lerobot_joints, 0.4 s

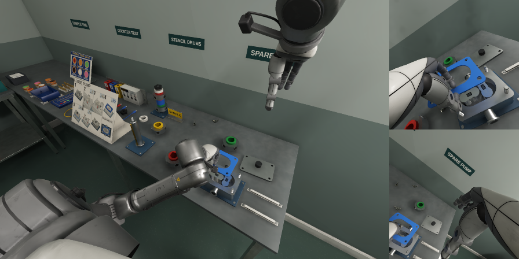R joints 113 36 -71 93 -100 91 -99, 558 74 508, 0 0 -100, 100 0 0, 104, tips 9 -10 133, 25 112 135, 7 113 135, -11 113 131. L joints 8 28 -29 130 6 -86 45, 532 203 131, 8 -10 -99, -100 -1 -8, 5, tips 17 -37 123, 19 -67 124, 7 -49 67, -11 -46 61. Torso joints 854. Base. Head 31 41. Camera 128 46 720, 64 39 -66, 52 -85 0
{"right_j1.pos": 112.6, "right_j2.pos": 35.8, "right_j3.pos": -71.4, "right_j4.pos": 92.7, "right_j5.pos": -100.0, "right_j6.pos": 90.9, "right_j7.pos": -99.0, "right_grip.pos": 100, "right_thumb_x.pos": 8.8, "right_thumb_y.pos": -10.0, "right_thumb_z.pos": 133.1, "right_index_x.pos": 24.9, "right_index_y.pos": 112.2, "right_index_z.pos": 134.9, "right_middle_x.pos": 6.5, "right_middle_y.pos": 112.7, "right_middle_z.pos": 135.3, "right_ring_x.pos": -11.4, "right_ring_y.pos": 113.1, "right_ring_z.pos": 131.3, "left_j1.pos": 8.5, "left_j2.pos": 27.9, "left_j3.pos": -29.1, "left_j4.pos": 129.8, "left_j5.pos": 6.0, "left_j6.pos": -85.6, "left_j7.pos": 44.8, "left_grip.pos": 5, "left_thumb_x.pos": 17.4, "left_thumb_y.pos": -36.9, "left_thumb_z.pos": 122.5, "left_index_x.pos": 19.2, "left_index_y.pos": -66.7, "left_index_z.pos": 124.4, "left_middle_x.pos": 6.8, "left_middle_y.pos": -48.9, "left_middle_z.pos": 67.4, "left_ring_x.pos": -10.8, "left_ring_y.pos": -46.4, "left_ring_z.pos": 60.6, "t1.pos": 853.9, "forward.pos": 0.0, "left.pos": 0.0, "turn_left.pos": 0.0, "pan.pos": 31.5, "tilt.pos": 41.2}

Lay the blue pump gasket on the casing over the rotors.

{"right_j1.pos": 112.6, "right_j2.pos": 35.7, "right_j3.pos": -71.4, "right_j4.pos": 92.6, "right_j5.pos": -100.0, "right_j6.pos": 90.9, "right_j7.pos": -99.1, "right_grip.pos": 100, "right_thumb_x.pos": 8.8, "right_thumb_y.pos": -9.9, "right_thumb_z.pos": 133.1, "right_index_x.pos": 24.9, "right_index_y.pos": 112.2, "right_index_z.pos": 134.9, "right_middle_x.pos": 6.5, "right_middle_y.pos": 112.7, "right_middle_z.pos": 135.4, "right_ring_x.pos": -11.4, "right_ring_y.pos": 113.0, "right_ring_z.pos": 131.4, "left_j1.pos": 5.3, "left_j2.pos": 23.6, "left_j3.pos": -35.2, "left_j4.pos": 130.0, "left_j5.pos": -2.6, "left_j6.pos": -84.8, "left_j7.pos": 46.9, "left_grip.pos": 0, "left_thumb_x.pos": 18.3, "left_thumb_y.pos": -49.6, "left_thumb_z.pos": 117.6, "left_index_x.pos": 20.5, "left_index_y.pos": -53.4, "left_index_z.pos": 117.8, "left_middle_x.pos": 6.8, "left_middle_y.pos": -48.9, "left_middle_z.pos": 67.3, "left_ring_x.pos": -10.8, "left_ring_y.pos": -46.5, "left_ring_z.pos": 61.3, "t1.pos": 853.9, "forward.pos": 0.0, "left.pos": 0.0, "turn_left.pos": 0.0, "pan.pos": 31.4, "tilt.pos": 41.2}
